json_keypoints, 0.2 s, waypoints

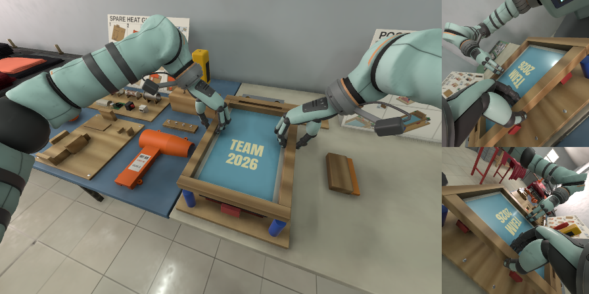R 495 -128 977, 0 -1 -100, 27 96 -1, 15, tips 13 26 104, 19 53 105, 5 53 106. L 546 55 975, 0 0 -100, 27 96 0, 15, tips 13 -26 104, 20 -54 105, 5 -54 105. Base. Head 4 32. Camera 221 6 1252, 68 6 -73, 7 -100 -2
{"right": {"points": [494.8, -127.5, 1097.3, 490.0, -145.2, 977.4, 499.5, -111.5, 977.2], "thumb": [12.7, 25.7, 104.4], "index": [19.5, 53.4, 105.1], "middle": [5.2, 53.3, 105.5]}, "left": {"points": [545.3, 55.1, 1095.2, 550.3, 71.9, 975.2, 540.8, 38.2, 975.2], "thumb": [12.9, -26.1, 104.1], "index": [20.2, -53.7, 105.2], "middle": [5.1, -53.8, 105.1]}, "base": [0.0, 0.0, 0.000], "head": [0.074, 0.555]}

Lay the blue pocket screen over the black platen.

{"right": {"points": [493.1, -131.6, 1097.3, 490.3, -142.4, 977.4, 495.9, -122.5, 977.2], "thumb": [14.1, 41.0, 99.6], "index": [18.9, 47.0, 103.1], "middle": [4.8, 44.7, 102.1]}, "left": {"points": [543.7, 51.0, 1095.2, 546.5, 60.6, 975.2, 541.1, 41.3, 975.2], "thumb": [14.0, -40.7, 99.3], "index": [19.2, -45.3, 102.3], "middle": [5.7, -46.7, 103.0]}, "base": [0.2, 0.9, 0.000], "head": [0.077, 0.555]}
